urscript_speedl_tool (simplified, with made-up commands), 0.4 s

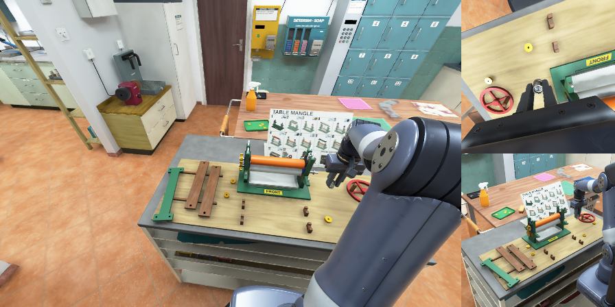R 380 512 420, 0 100 0, -99 0 13, 19. Base. Camera 662, 0 66 75, 100 0 0

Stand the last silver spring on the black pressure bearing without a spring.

speedl(in_tool([-0.065, 0.213, -0.074, 0.00, 0.01, 0.00]), a=5)
rq_move(233)
set_base([0.000, 0.000, 0.000])
